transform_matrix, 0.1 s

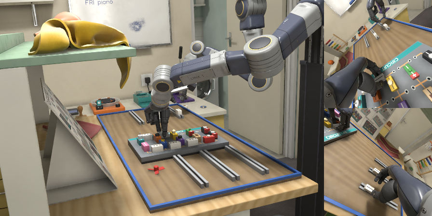R 369 -336 90, 0 0 -100, 100 0 0, 25, tips 15 27 124, 23 67 125, 6 67 125, -10 40 66, -22 39 60. L 539 -49 49, -1 0 -100, 4 100 0, 12, tips 16 -32 124, 23 -59 125, 7 -59 125, -10 -43 56, -22 -42 51. Base. Camera 882 1039 424, -29 -92 -24, -95 32 -6
right matrix: 0.004 1.000 -0.003 0.369 1.000 -0.004 -0.003 -0.336 -0.003 -0.003 -1.000 0.090; gripper: 0.025; thumb: 0.015 0.027 0.124; index: 0.023 0.067 0.125; middle: 0.006 0.067 0.125; ring: -0.010 0.040 0.066; little: -0.022 0.039 0.060
left matrix: -0.999 0.036 -0.011 0.539 0.036 0.999 -0.004 -0.049 0.011 -0.004 -1.000 0.049; gripper: 0.012; thumb: 0.016 -0.032 0.124; index: 0.023 -0.059 0.125; middle: 0.007 -0.059 0.125; ring: -0.010 -0.043 0.056; little: -0.022 -0.042 0.051
base: 0.000 0.000 0.000

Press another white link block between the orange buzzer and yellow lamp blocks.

right matrix: 0.004 1.000 -0.004 0.369 1.000 -0.004 -0.003 -0.337 -0.003 -0.004 -1.000 0.086; thumb: 0.015 0.027 0.123; index: 0.023 0.066 0.125; middle: 0.006 0.066 0.125; little: -0.021 0.039 0.060
left matrix: -0.999 0.037 -0.014 0.539 0.037 0.999 0.003 -0.048 0.014 0.002 -1.000 0.043; gripper: 0.000; thumb: 0.017 -0.048 0.118; index: 0.022 -0.052 0.123; middle: 0.006 -0.051 0.122; ring: -0.010 -0.042 0.056; little: -0.021 -0.042 0.051
